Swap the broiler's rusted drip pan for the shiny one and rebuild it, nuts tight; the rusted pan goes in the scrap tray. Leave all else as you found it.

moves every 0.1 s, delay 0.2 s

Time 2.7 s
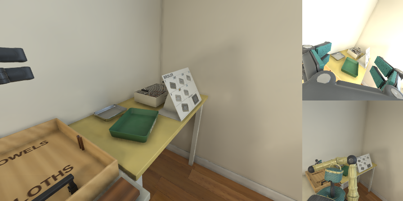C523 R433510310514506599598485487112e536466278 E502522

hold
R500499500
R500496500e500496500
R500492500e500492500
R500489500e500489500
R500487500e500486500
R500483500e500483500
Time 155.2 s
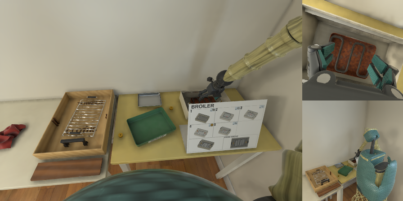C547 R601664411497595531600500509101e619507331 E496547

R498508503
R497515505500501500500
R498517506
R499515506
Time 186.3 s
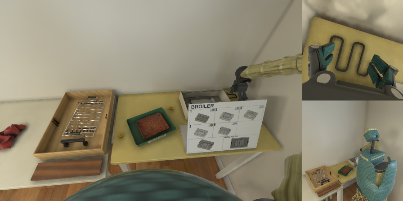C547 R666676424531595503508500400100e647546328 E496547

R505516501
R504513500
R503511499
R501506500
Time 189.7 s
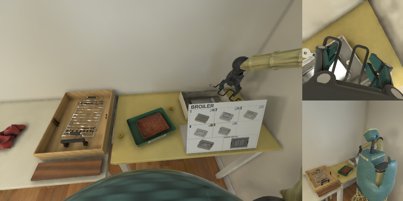C547 R636655420516597516573499432087e654532314 E496547

R471495495501481501500
R471495496501481500500
R471495496502482500500
R471495496502482500500
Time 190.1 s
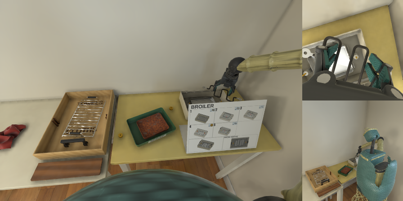C547 R625653418510597521589501455087e656532311 E496547

R472495495502482500500
R472495495502482500500
R471499495502482499500
R472506496503483499500
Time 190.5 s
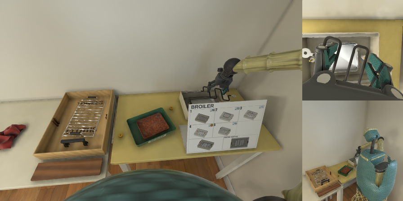C547 R613652416504596526598501481087e656531311 E496547

R479522497503487500500
R487536497502491500500
R494536498
R498526499
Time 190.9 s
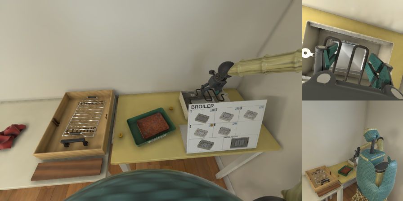C547 R602656415499595530600500505087e655532313 E496547

R500512499
R499502499500500500500
R499498499
hold
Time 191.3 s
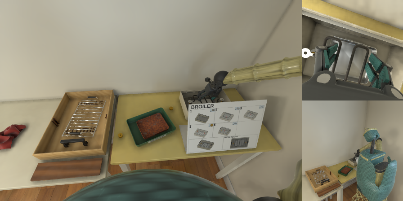C547 R600668414497595531600500509087e653537318 E496547

hold
hold
hold
hold
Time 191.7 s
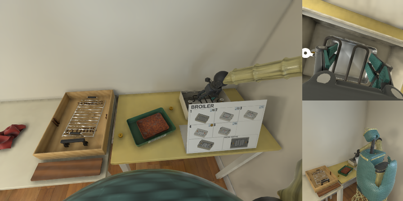C547 R600668414497595531600500509087e653537318 E496547

R500501500
R501503499
R501504499500501500500
R500503499
R499502500
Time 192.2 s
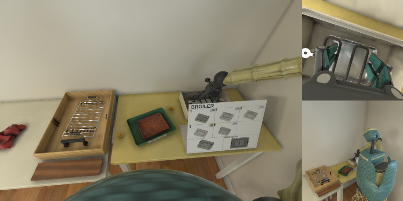C547 R600668414497595531600500509087e653537318 E496547

R499502500
R499503499
R499504499
R500504499
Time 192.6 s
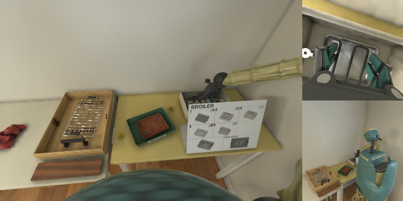C547 R601670414498595531600500508087e653538319 E496547

R499504500
R499504500
R499504500
R499504500
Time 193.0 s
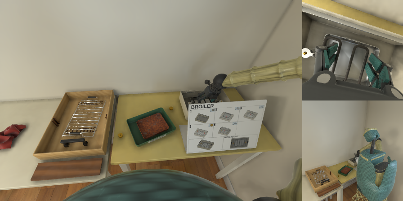C547 R601672414498595531600500508087e652539320 E496547

R499504500
R500503499
R500502499
R499499500
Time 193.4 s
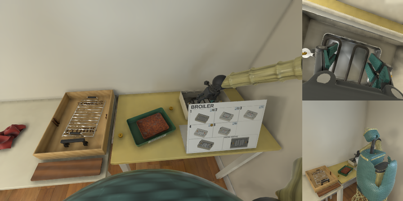C547 R600674414497595531600500509087e652540321 E496547

R500499500
hold
hold
hold
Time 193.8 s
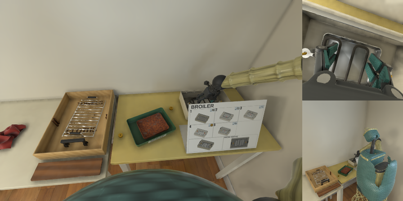C547 R600674414498595531600500508087e652540321 E496547

hold
R499500500500500500513
hold
hold
R499499499
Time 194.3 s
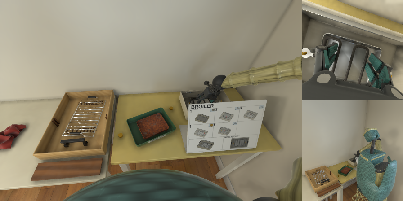C547 R601674414498595531600500508092e652540321 E496547

hold
R500490498
R499478497
R495471496500496498500
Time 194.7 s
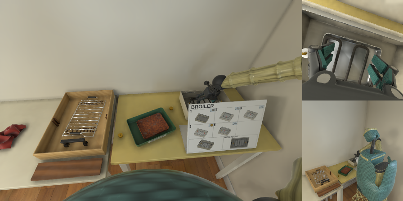C547 R600674414498595531600500508100e652540321 E496547

R488470496499490497491
R474476495497478493500
R461485495495465489486
R451492495493457488500
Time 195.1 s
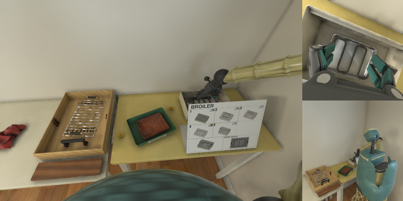C547 R597662413497595530598497519092e653535317 E496547

R448496494492454489493
R446496494493452490500
R447497493493451491493
R447497494493451493500
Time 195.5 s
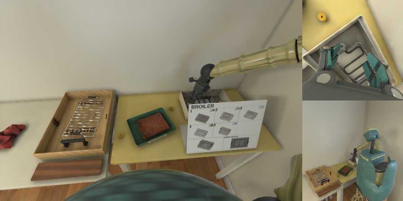C547 R577659410499598519565486575077e643529326 E496547

R447498494492451494491
R448502494492451496500
R450509494493453497500
R462523495495464499500
